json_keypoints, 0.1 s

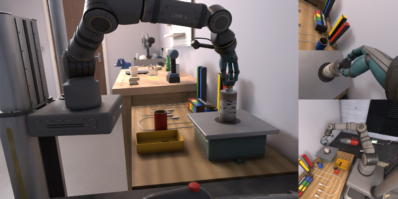R 574 -61 242, -1 -2 -100, 70 71 -2, 30, tips 12 19 104, 18 62 105, 4 63 105. Base. Camera 334 -767 365, -4 97 -24, 100 2 -5
{"arm": {"points": [574.4, -59.2, 361.9, 555.9, -78.9, 242.3, 591.4, -43.2, 241.5], "thumb": [12.1, 19.1, 103.9], "index": [18.1, 61.6, 104.9], "middle": [3.6, 62.6, 104.6]}, "base": [0.0, 0.0, 0.000]}

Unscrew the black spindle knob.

{"arm": {"points": [573.6, -63.9, 360.5, 564.4, -86.3, 240.5, 583.3, -41.5, 240.6], "thumb": [13.1, 19.1, 104.0], "index": [18.1, 62.6, 104.9], "middle": [3.6, 63.6, 104.5]}, "base": [0.1, -0.1, 0.000]}
